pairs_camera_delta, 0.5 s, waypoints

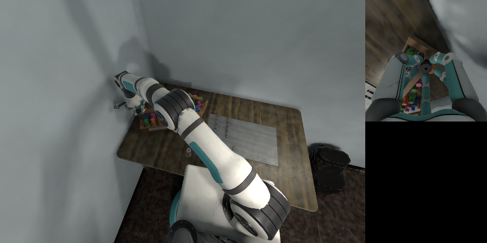R -282 -70 929, 0 52 85, 21 -84 51, 35, tips 0 -26 146, 24 -8 147, 15 21 147, -15 20 147, -24 -8 147. Base. Camera 923, 0 -52 -86

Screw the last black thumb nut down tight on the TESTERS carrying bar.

position x=+0 y=+0 z=+0 rotation rx=+0.0 ry=-30.0 rz=-49.8 grip=+1 thumb thumb_x=+0 thumb_y=+0 thumb_z=+0 index index_x=+0 index_y=+0 index_z=+0 middle middle_x=+0 middle_y=+0 middle_z=+0 ring ring_x=+0 ring_y=+1 ring_z=+0 | base forward=+0 left=+0 turn_left=+0.0
